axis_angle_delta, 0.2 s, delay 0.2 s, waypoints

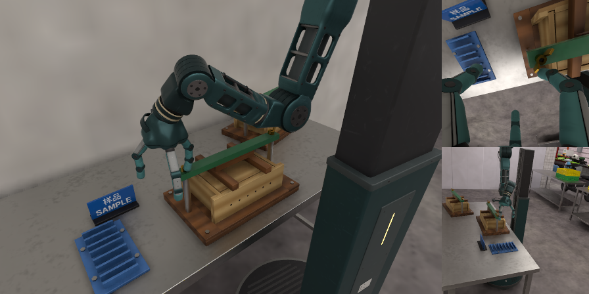R 118 406 193, 0 0 -100, -59 -81 0, 114, tips 0 -72 153, 46 27 155, -61 35 153. Base. Camera -398 541 573, 76 -40 -51, -47 -88 -2

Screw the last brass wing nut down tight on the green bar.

position: -0.4 1.4 8.0; rotation: 0.05 -0.09 0.99 0.5; gripper: 12.8; thumb: 0.0 -0.1 0.0; index: 1.6 0.9 -0.2; middle: -0.1 0.1 0.0
base: 0.0 0.0 0.0
